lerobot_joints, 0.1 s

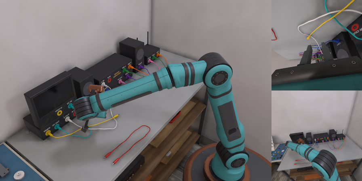R joints -43 15 92 -39 89 116, 662 371 111, 27 -62 -74, 91 40 0, 30. Camera -19 1035 955, 46 -66 -60, -83 -56 -2
{"j1.pos": -43.2, "j2.pos": 15.5, "j3.pos": 91.9, "j4.pos": -39.3, "j5.pos": 89.4, "j6.pos": 115.8, "grip.pos": 27}

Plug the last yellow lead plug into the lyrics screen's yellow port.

{"j1.pos": -40.6, "j2.pos": 15.3, "j3.pos": 93.5, "j4.pos": -39.0, "j5.pos": 92.4, "j6.pos": 119.9, "grip.pos": 27}
